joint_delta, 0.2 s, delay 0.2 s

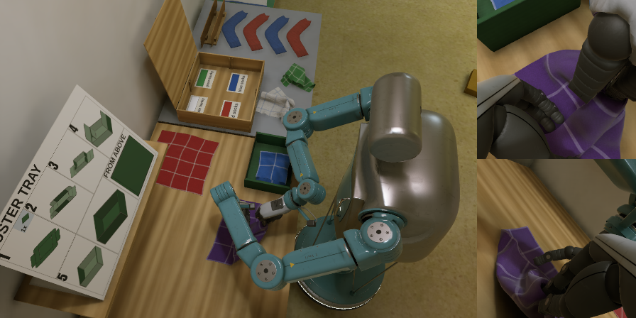R joints 74 -7 -93 106 19 -98 86, 385 152 88, 15 5 -99, 93 33 15, 0, tips 15 38 126, 21 50 126, 5 49 125. L joints 76 29 -76 84 83 -94 -25, 453 175 38, -32 53 -78, -2 82 57, 44, tips 15 -17 124, 21 -76 125, 4 -77 125. Torso joints 253. Base. Camera 358 618 1256, 13 -50 -85, -97 -25 0

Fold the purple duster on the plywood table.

Rt504534484i498479490m501492495 L498517503507502498490501t500500500i500499500m500500500 B500500500
